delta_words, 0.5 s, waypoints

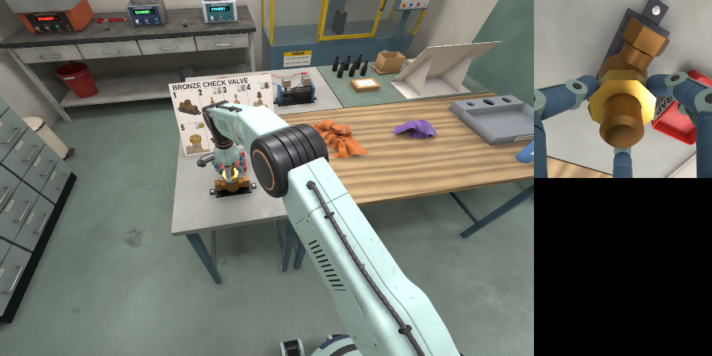R -135 640 540, 0 100 -1, -13 1 99, 50, tips 0 -33 146, 29 16 146, -29 16 146. Camera 1534, 0 77 63, 100 0 0

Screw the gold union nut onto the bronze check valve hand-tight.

R right 1 up 1 away 2 cw 60 tipright 1 close 15t500530486i462483477m537477477
